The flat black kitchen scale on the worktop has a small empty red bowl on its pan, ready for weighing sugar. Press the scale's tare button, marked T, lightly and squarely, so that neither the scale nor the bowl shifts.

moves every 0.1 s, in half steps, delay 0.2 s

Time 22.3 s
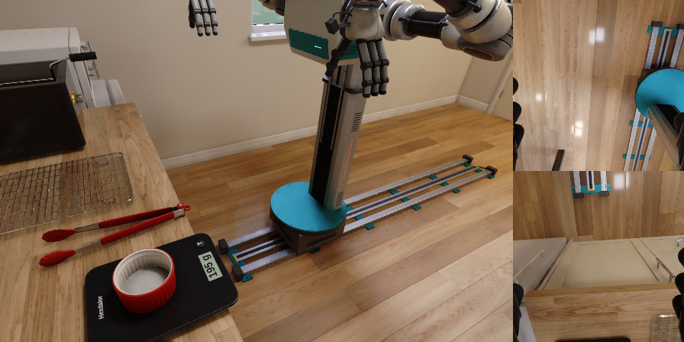C534 R458540505500600500545500411126t500425645i523574647m500574647r477574647e461497587 L556554420500600500455500589126t500576645i523426647m500426647r477426647e631529427

hold
B505500500
B517500500
B533500500
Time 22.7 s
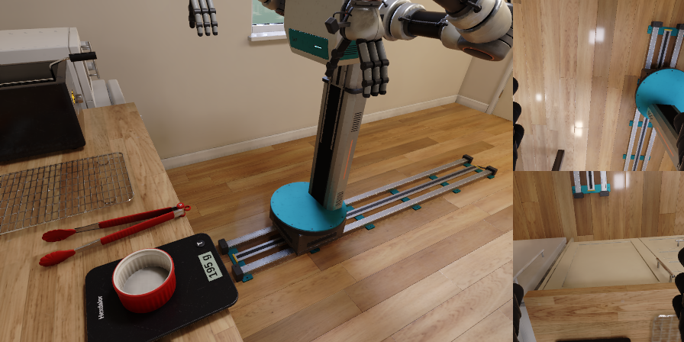C534 R458540505500600500545500411126t500425645i523574647m500574647r477574647e461497587 L556554420500600500455500589126t500576645i523426647m500426647r477426647e631529427

B546499500
B552499499
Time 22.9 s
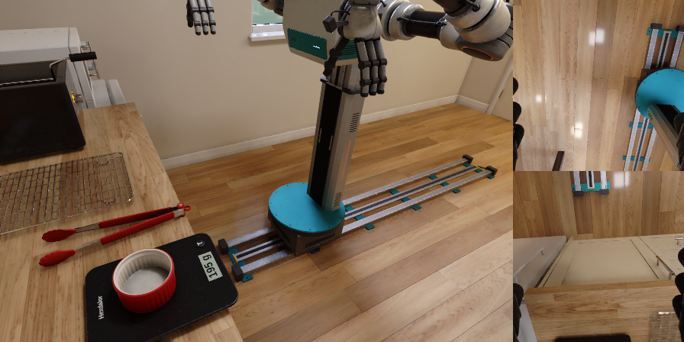C534 R455539503499600500545500411126t500425645i523574647m500574647r477574647e459497585 L553553418499600500455500589126t500576645i523426647m500426647r477426647e629529426

B551500499
B543500500
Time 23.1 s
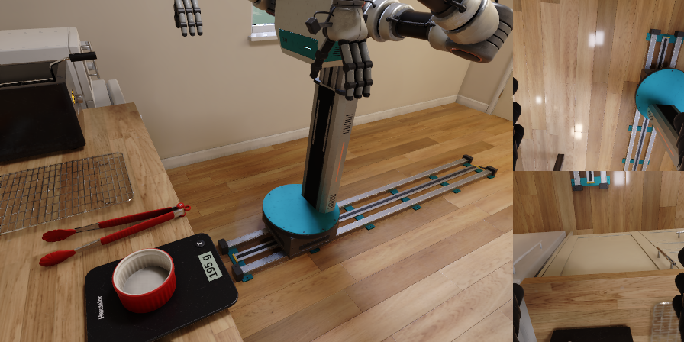C534 R444540498500600500545500411126t500425645i523574647m500574647r477574647e450497581 L542554413500600500455500589126t500576645i523426647m500426647r477426647e620529422

B531499500
B515499500
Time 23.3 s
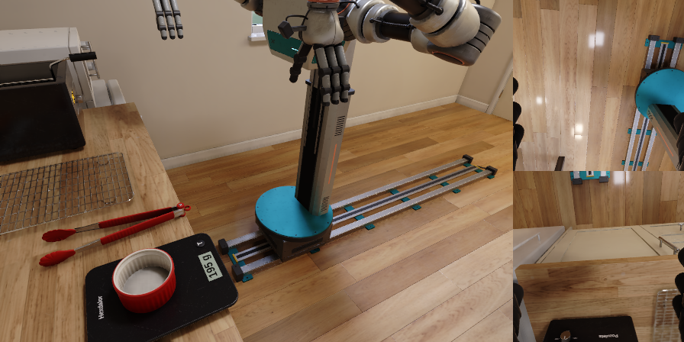C534 R432541492501600500545500411126t500425645i523574647m500574647r477574647e439497576 L530554407501600500455500589126t500576645i523426647m500426647r477426647e609529416

hold
hold
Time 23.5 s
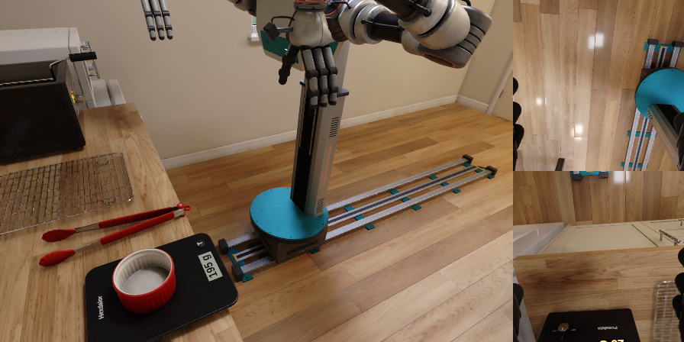C534 R427541490500600500545500411126t500425645i523574647m500574647r477574647e432497573 L525554405501600500455500589126t500576645i523426647m500426647r477426647e602529413

hold
hold
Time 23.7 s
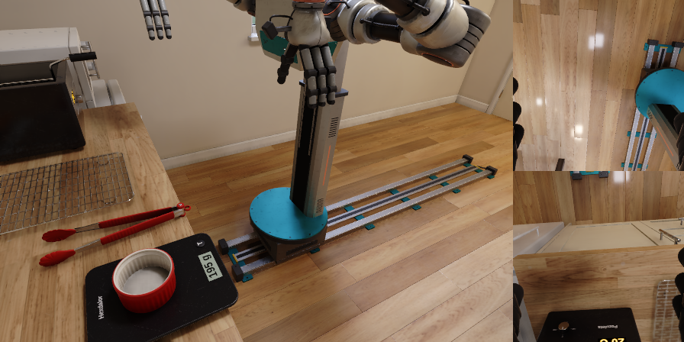C534 R428540490500600500545500411126t500425645i523574647m500574647r477574647e431497572 L525554405500600500455500589126t500576645i523426647m500426647r477426647e601529412

hold
hold
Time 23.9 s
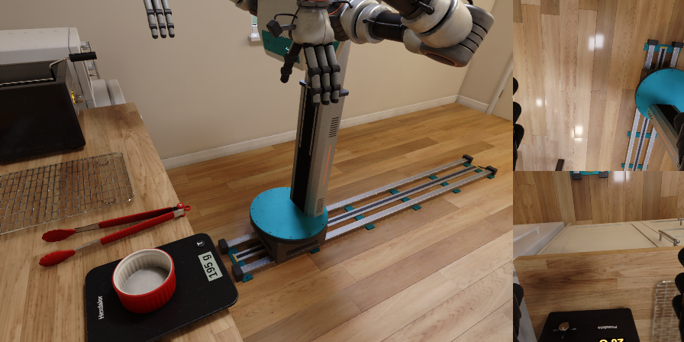C534 R429540491500600500545500411126t500425645i523574647m500574647r477574647e432497572 L527554406500600500455500589126t500576645i523426647m500426647r477426647e601529413

hold
hold
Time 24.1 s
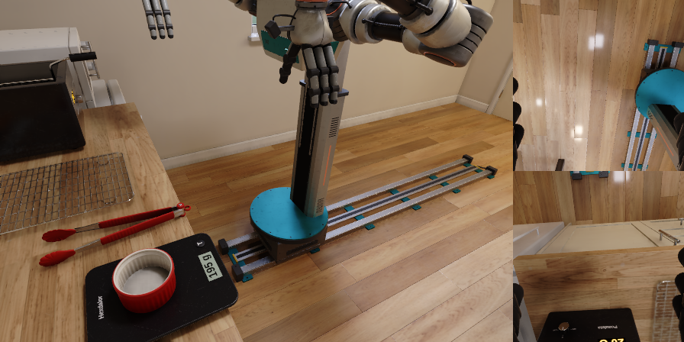C534 R428540490500600500545500411126t500425645i523574647m500574647r477574647e432497572 L526554405500600500455500589126t500576645i523426647m500426647r477426647e602529413

hold
hold
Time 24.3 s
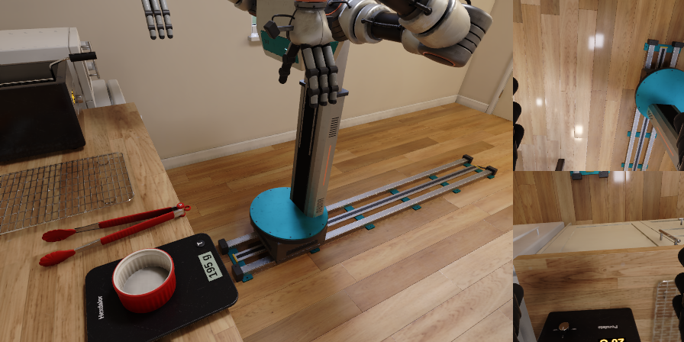C534 R428540491500600500545500411126t500425645i523574647m500574647r477574647e432497572 L526554405500600500455500589126t500576645i523426647m500426647r477426647e601529413

Lt500491504i500505502m500505502r500505502
Lt500459511i500523508m500523508r500523508
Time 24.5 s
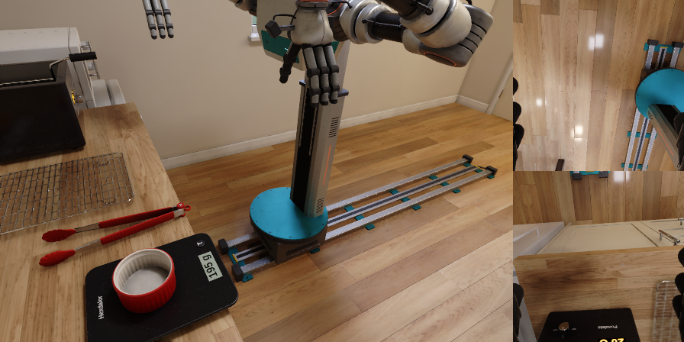C534 R429540490500600500545500411126t500425645i523574647m500574647r477574647e432497572 L526554405500600500455500589126t500576645i523426647m500426647r477426647e601529413

Lt500425506i500547510m500547510r500547510
Lt500401488i500560506m500560506r500560506
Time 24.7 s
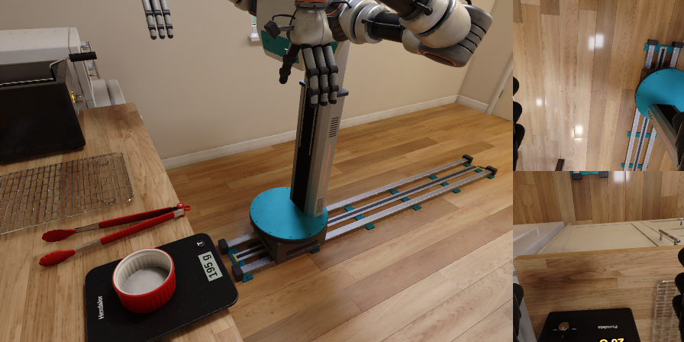C534 R428540490500600500545500411126t500425645i523574647m500574647r477574647e432497572 L526554405500600500455500589126t500573646i523428647m500428647r477428647e601529413

Lt500415478i500543503m500543503r500543503
Lt500444477
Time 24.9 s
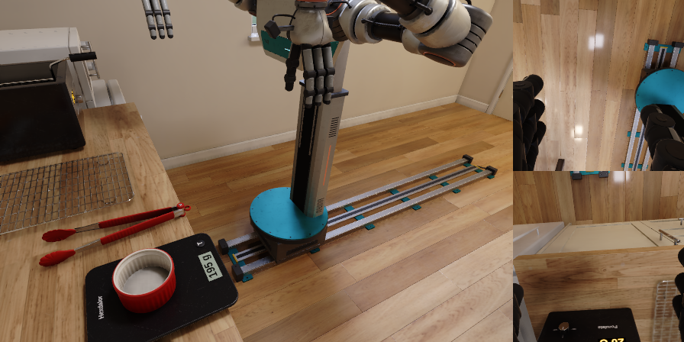C534 R428540490500600500545500411126t500425645i523574647m500574647r477574647e432497572 L526554405500600500455500589064t500534656i523453655m500453655r477453655e601529413

Li500506500m500510499r500506500
Lt500489493i500504498m500511498r500504498
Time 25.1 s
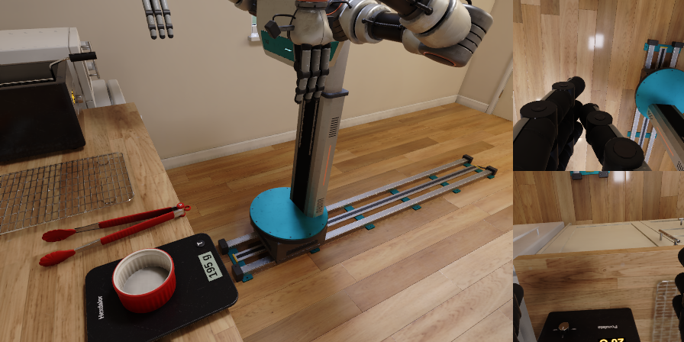C534 R428540490500600500545500411126t500425645i523574647m500574647r477574647e432497572 L526554405500600500455500589000t500487647i523482657m500476657r477482657e601529413

Lt500496495i500508490m500525488r500508490
Lt500511501i500510472m500523471r500510472
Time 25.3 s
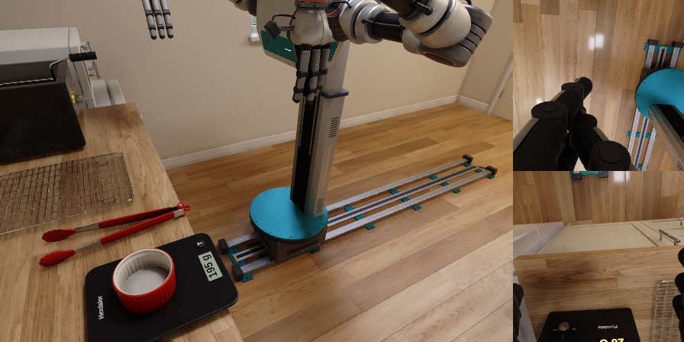C534 R428540490500600500545500411126t500425645i523574647m500574647r477574647e432497572 L526554405500600500455500589000t500480644i523485656m500470658r477485656e601529413

Lt500515500i500500457m500517456r500500457
Lt500518500i500493462m500513458r500493462
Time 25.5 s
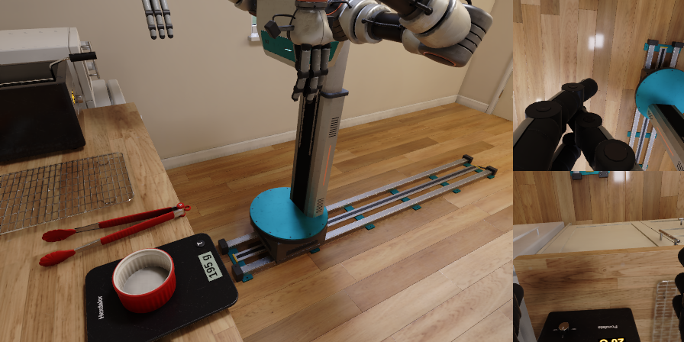C534 R428540490500600500545500411126t500425645i523574647m500574647r477574647e432497572 L526554405500600500455500589000t500482644i523493651m500474655r477493651e601529413

Lt500520504i500491480m500517465r500491480
Lt500509500i500495495m500503485r500495495
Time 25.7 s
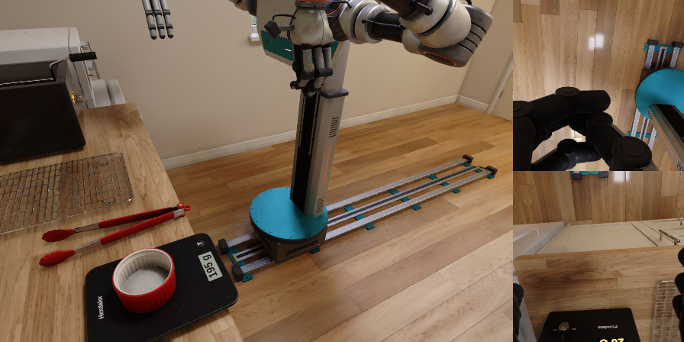C534 R428540490500600500545500411126t500425645i523574647m500574647r477574647e432497572 L526554405500600500455500589000t500489643i523497623m500477636r477497623e601529413

Lt500505500i500497497m500499495r500497497
Lt500500499m500499498
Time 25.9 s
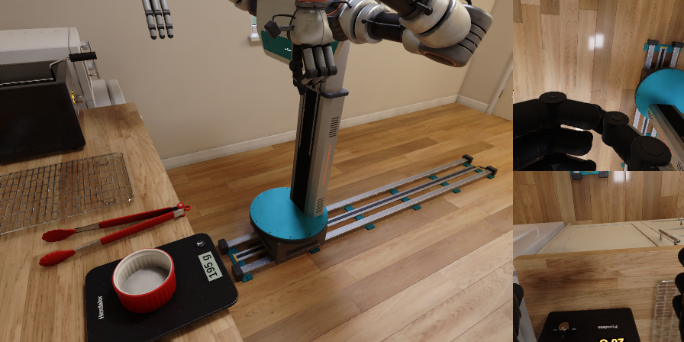C534 R428540490500600500545500411126t500425645i523574647m500574647r477574647e432497572 L526554405500600500455500589000t500499646i523491611m500489612r477491611e601529413

L493502490500494502500t500500499
L485504477500488504500t500500501
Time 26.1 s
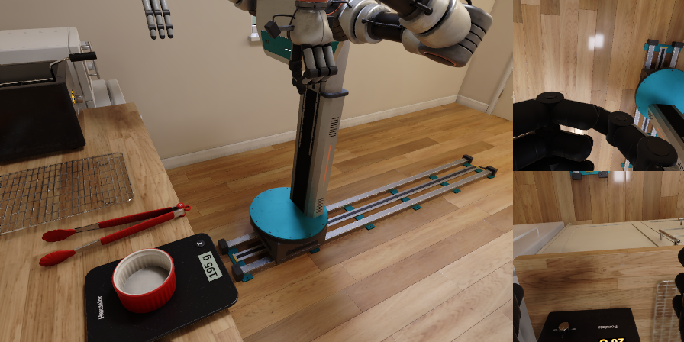C534 R428540490500600500545500411126t500425645i523574647m500574647r477574647e432497572 L526554405500600500455500589000t500500644i523490610m500488610r477490610e601529413

L474508463500482504500
L467512452500476506500m500501500e463532486
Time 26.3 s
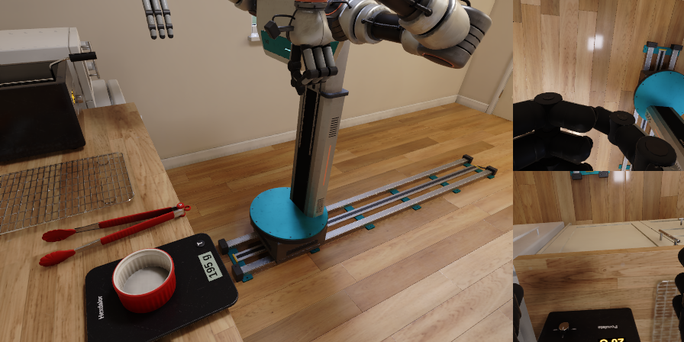C534 R428540491500600500545500411126t500425645i523574647m500574647r477574647e432497572 L525554404499600500452499588000t500500644i523489608m500488609r477489608e601530412

L463514444498470508500t500499501e467520490
L459516440499468510500e471516492
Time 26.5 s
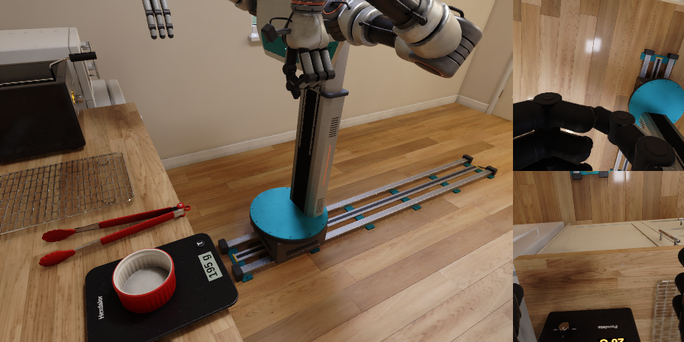C534 R428540491500600500545500411126t500425645i523574647m500574647r477574647e432497572 L522555399497600501445498584000t500501645i523489608m500488609r477489608e597534411

L459518440499468510500e471508492
L458518438499468510500e467510492
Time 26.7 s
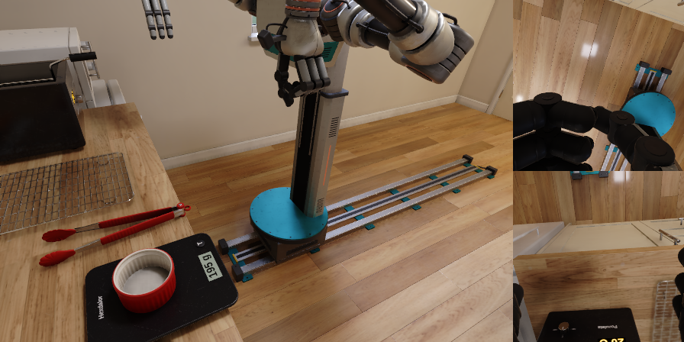C534 R428540490500600500545500411126t500425645i523574647m500574647r477574647e432497572 L517557393494600500436496577000t500501645i523489608m500488609r477489608e593536410

L458520436499466510500
L456522438499466510500
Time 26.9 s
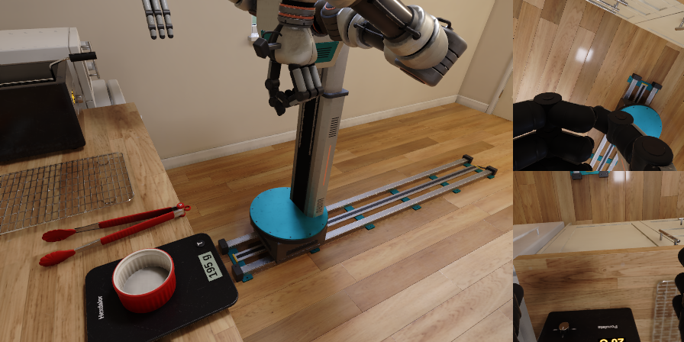C534 R428540491500600500545500411126t500425645i523574647m500574647r477574647e432497572 L513559386490600499427494568000t500500645i523489608m500488609r477489608e590538409

L456524438497466510500
L459524440497466510500
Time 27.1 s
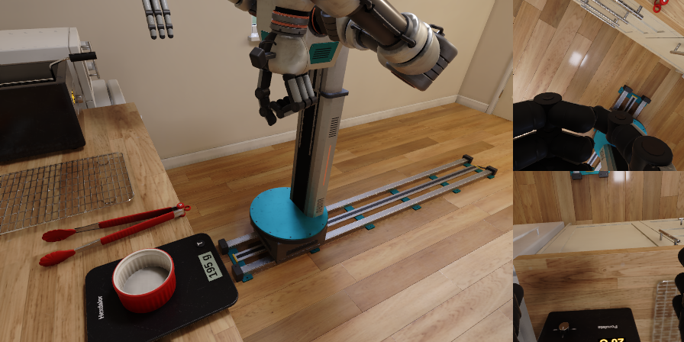C534 R428540490500600500545500411126t500425645i523574647m500574647r477574647e432497572 L508561379487599498419491558000t500500645i523489608m500488609r477489608e585540408

L459526440499468510500
L461528440499468510500
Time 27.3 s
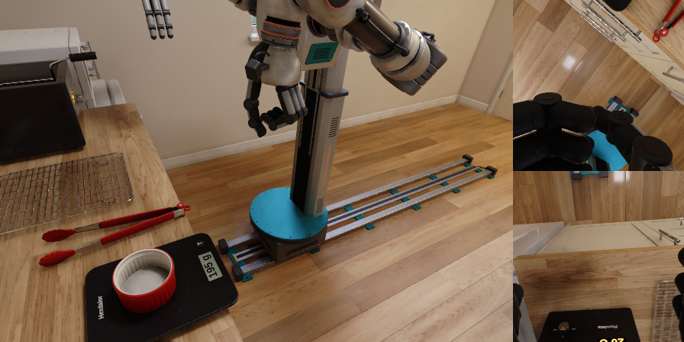C534 R428540490500600500545500411126t500425645i523574647m500574647r477574647e432497572 L503564372484599496413488547000t500500645i523489608m500488609r477489608e581542407

L461530440499466510500
L461532442498466508500
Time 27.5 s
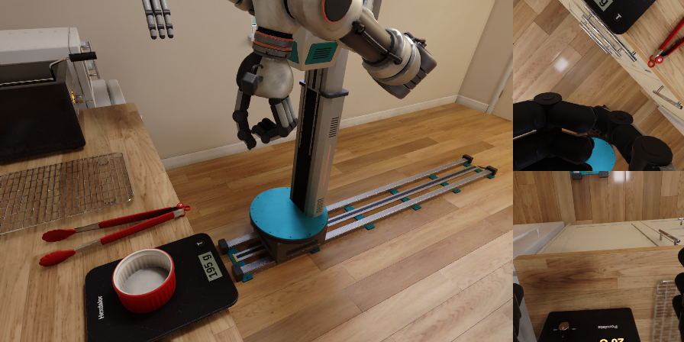C534 R428540491500600500545500411126t500425645i523574647m500574647r477574647e432497572 L498567366481598494408484536000t500500645i523489608m500488609r477489608e576543407

L459534442496466508500
L461536442497466510500
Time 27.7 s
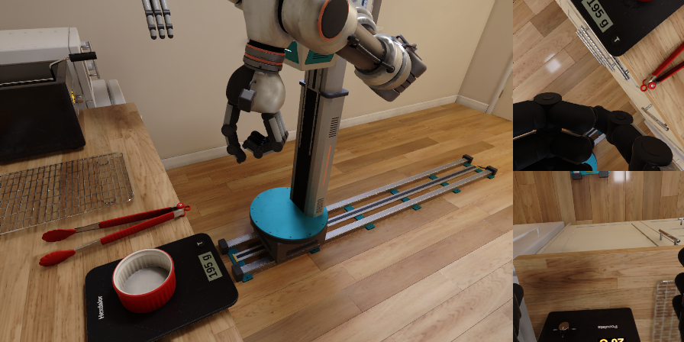C534 R428540490500600500545500411126t500425645i523574647m500574647r477574647e432497572 L494570359479597492405481524000t500500645i523489608m500488609r477489608e571545407

L463538444497466510500
L463540446499466510500
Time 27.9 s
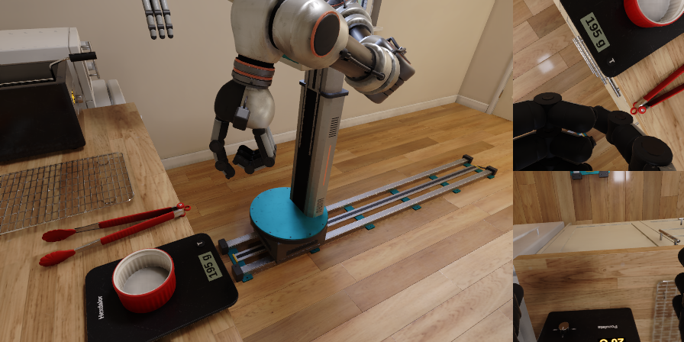C534 R428540490500600500545500411126t500425645i523574647m500574647r477574647e432497572 L489574353477597489403478512000t500500645i523489608m500488609r477489608e566546407

L467540452499470510500
L472538460496474508500
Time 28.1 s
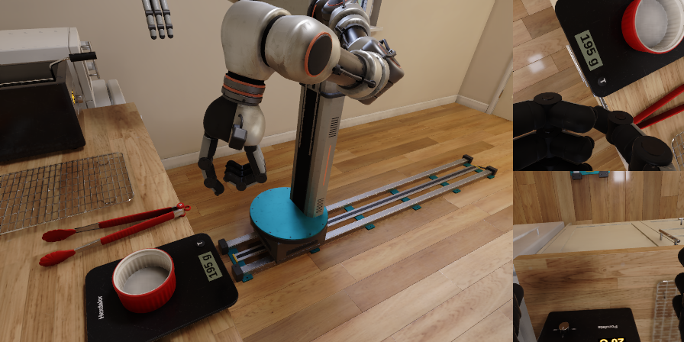C534 R428540490500600500545500411126t500425645i523574647m500574647r477574647e432497572 L485578347475596485403475500000t500500645i523489608m500488609r477489608e561547407

L478530469496478506500
L485522479498484504500
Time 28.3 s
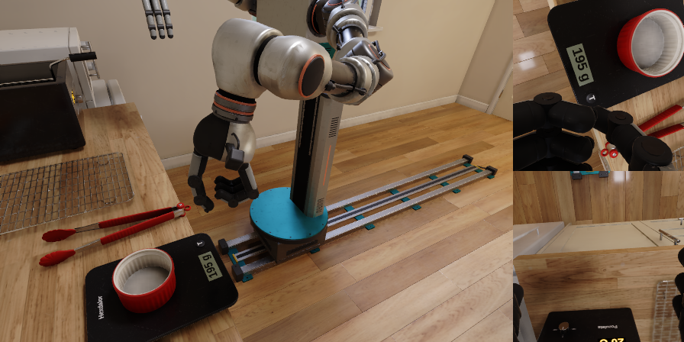C534 R428540490500600500545500411126t500425645i523574647m500574647r477574647e432497572 L482583342474595483405472489000t500500645i523489608m500488609r477489608e556547408

L493512488498492502500
L498504496
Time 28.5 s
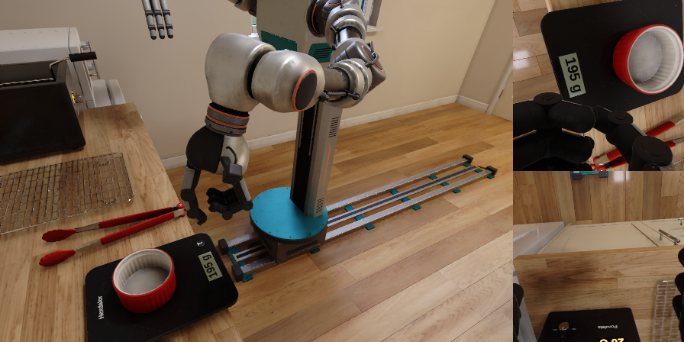C534 R428540490500600500545500411126t500425645i523574647m500574647r477574647e432497572 L479586338473594480406470482000t500500645i523489608m500488609r477489608e553548408

hold
hold
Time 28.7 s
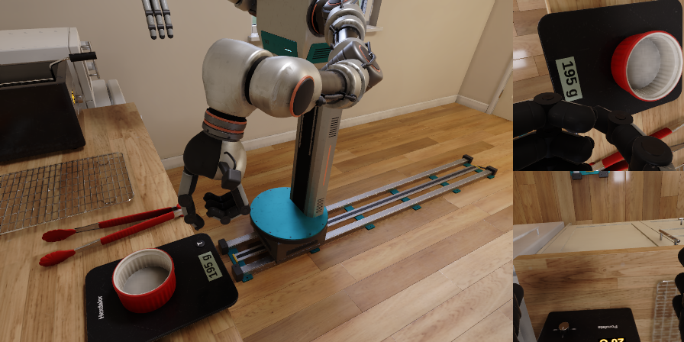C534 R428540490500600500545500411126t500425645i523574647m500574647r477574647e432497572 L479587338473594480407469480000t500500645i523489608m500488609r477489608e551548408

L495518516
L490538533
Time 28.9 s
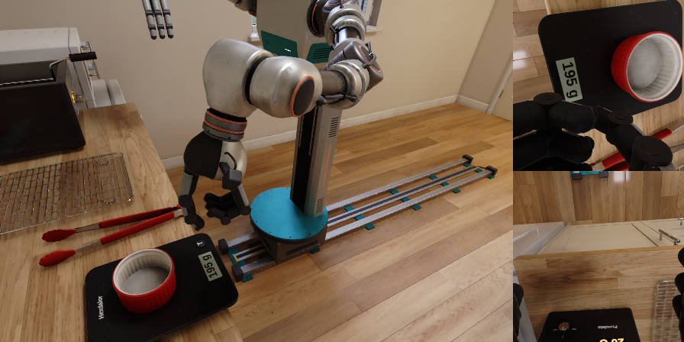C534 R428540490500600500545500411126t500425645i523574647m500574647r477574647e432497572 L479587337473594479407469480000t500500645i523489608m500488609r477489608e551548408

L490550539
L492554537
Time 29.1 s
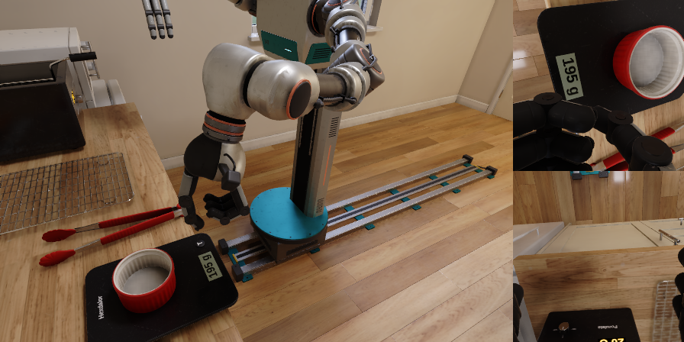C534 R428540491500600500545500411126t500425645i523574647m500574647r477574647e432497572 L478589340473594479407469480000t500500645i523489608m500488609r477489608e552549408

L496554526
L497548514
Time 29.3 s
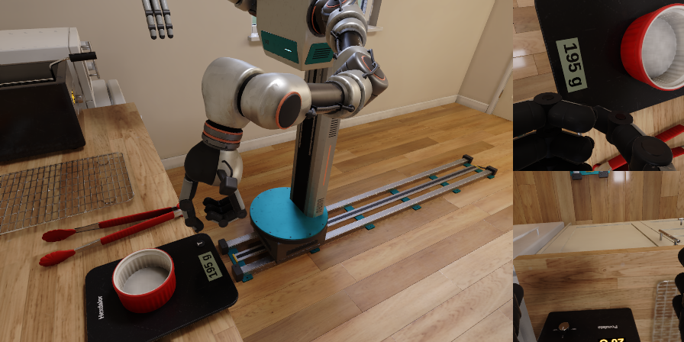C534 R428540490500600500545500411126t500425645i523574647m500574647r477574647e432497572 L477595344473594479407469481000t500500645i523489608m500488609r477489608e555553409

L498536508
L498524502
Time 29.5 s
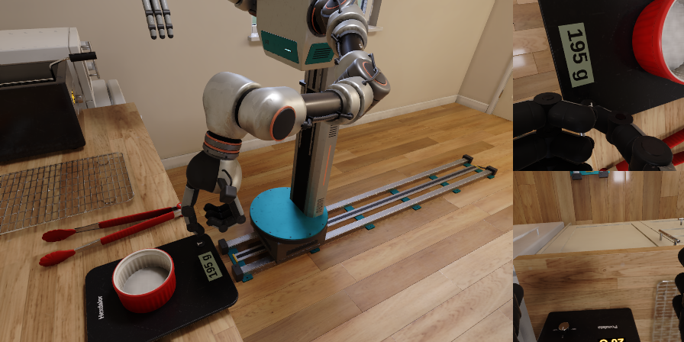C534 R428540490500600500545500411126t500425645i523574647m500574647r477574647e432497572 L477601347473594479407469481000t500500645i523489608m500488609r477489608e557557409

L500518500
L500512500
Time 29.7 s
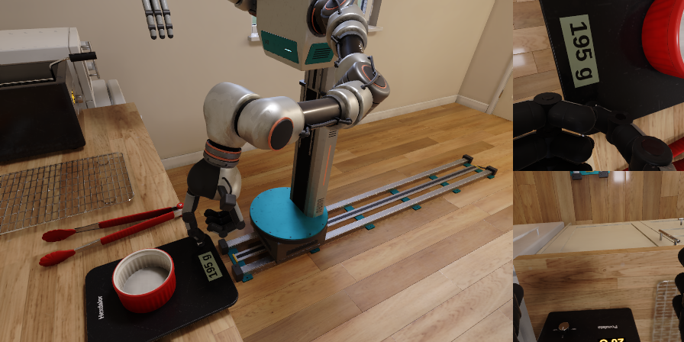C534 R428540490500600500545500411126t500425645i523574647m500574647r477574647e432497572 L476605347473594479407469481000t500500645i523489608m500488609r477489608e558558410

L500508500
L500508500
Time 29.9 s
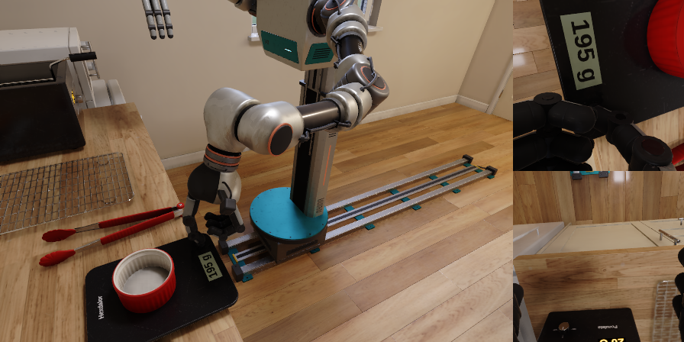C534 R428540490500600500545500411126t500425645i523574647m500574647r477574647e432497572 L476606347473594479407469481000t500500645i523489608m500488609r477489608e558559410

L500508500
hold
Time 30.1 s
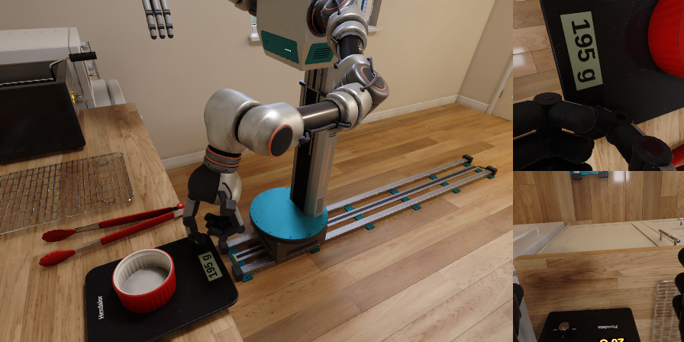C534 R428540491500600500545500411126t500425645i523574647m500574647r477574647e432497572 L476607347473594479407469481000t500500645i523489608m500488609r477489608e558559410

hold
L500496500
L502480500
L504456498
